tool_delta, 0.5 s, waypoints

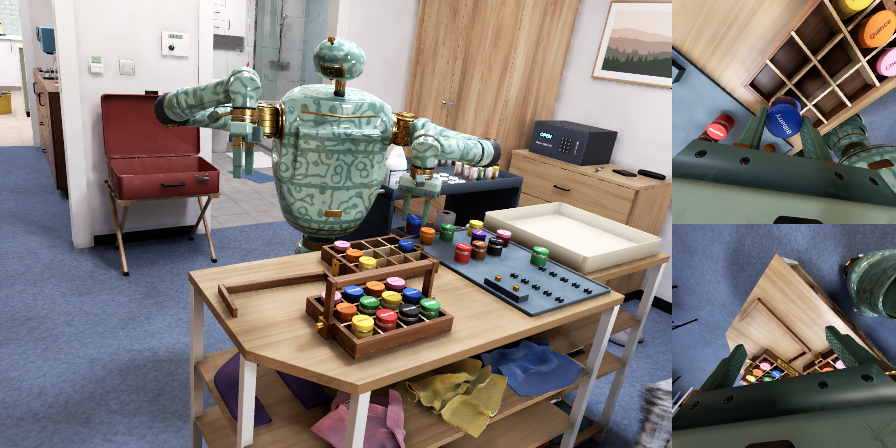R -198 343 1240, 6 98 -19, 7 19 98, 110. L 272 468 1373, 1 100 1, -91 0 42, 45. Base. Camera 617, 3 35 94, 100 -10 0

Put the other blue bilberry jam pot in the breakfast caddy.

R501501499500500500500 L533562504500500576491 B500500500
